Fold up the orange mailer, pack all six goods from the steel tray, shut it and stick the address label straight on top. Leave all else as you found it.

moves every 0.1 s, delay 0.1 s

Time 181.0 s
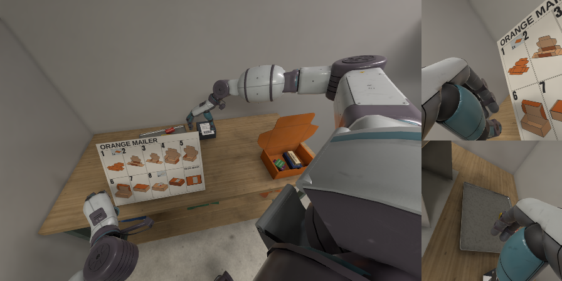C545 R484630410500600499400500509098t521499654i530617655m506617655e605543361 L406635302455579542558562446013t521458653i530425654m506425654e381623168 E458545

R443511520501495500500
R441515517501496500500e440506523
R440516515501497501500e439507519
R440517513501497501500e439511515
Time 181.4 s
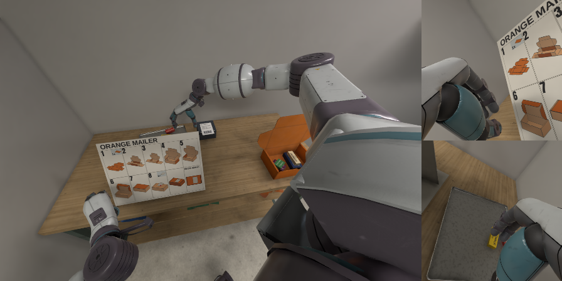C545 R458636419501600499400501502098t521499654i530617655m506617655e578546372 L407635302455579542558561446013t521458653i530425654m506425654e381623168 E458545

R440516513501497500500e437515511
R441518513501496500500e435518507
R444516513502496501500e439518502
R466511508
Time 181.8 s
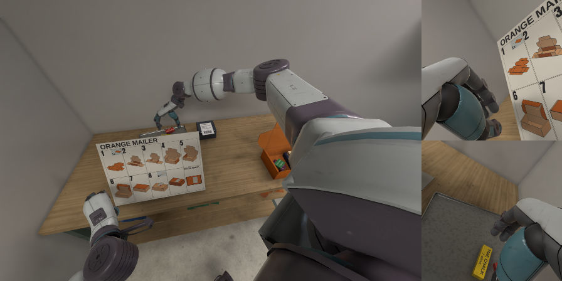C545 R432643425500600499400500496098t521499654i530617655m506617655e550554375 L406635302455579542558562446013t521458653i530425654m506425654e381623168 E458545

R489504502501500500500
hold
hold
hold
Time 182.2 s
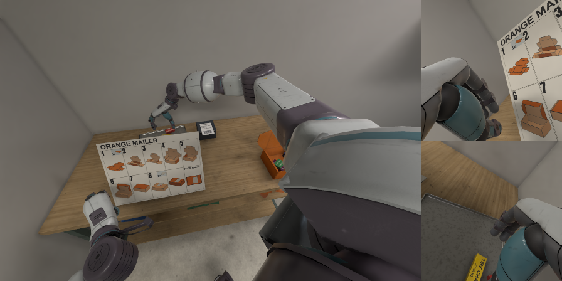C545 R429643425500600500400500496098t521499654i530617655m506617655e546555376 L406635302455579542557562446013t521458653i530425654m506425654e381623168 E458545

hold
R499502501
R500502501
hold
